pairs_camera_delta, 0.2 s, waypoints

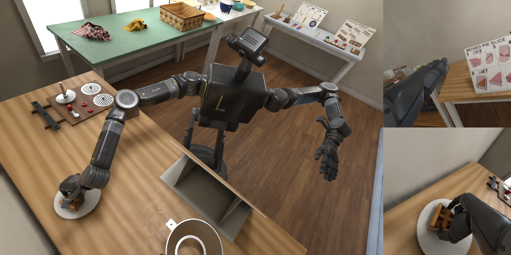R -467 280 744, -25 76 59, -91 -40 13, 34, tips 15 13 124, 15 79 125, 6 44 64, -10 41 58, -22 41 52. L 503 161 810, -63 69 36, 19 -31 93, 29, tips 55 -104 74, 27 -143 97, 5 -153 102, -18 -145 98, -40 -123 85. Base. Camera 1676, 18 -64 -75

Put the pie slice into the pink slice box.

R: position x=+4 y=-2 z=-2 rotation rx=+1.7 ry=-6.0 rz=-7.1 grip=-15 thumb thumb_x=+1 thumb_y=+8 thumb_z=+0 index index_x=+1 index_y=-8 index_z=+0 middle middle_x=+0 middle_y=+0 middle_z=+0 ring ring_x=+0 ring_y=+0 ring_z=+0 little little_x=+0 little_y=+0 little_z=+0 | L: position x=+0 y=+0 z=+0 rotation rx=-0.2 ry=+0.0 rz=+0.1 grip=+1 thumb thumb_x=+0 thumb_y=+0 thumb_z=+0 index index_x=+1 index_y=+0 index_z=-1 middle middle_x=+0 middle_y=+1 middle_z=+0 ring ring_x=+0 ring_y=+0 ring_z=+0 little little_x=+0 little_y=+0 little_z=+0 | base forward=+0 left=+0 turn_left=+0.0
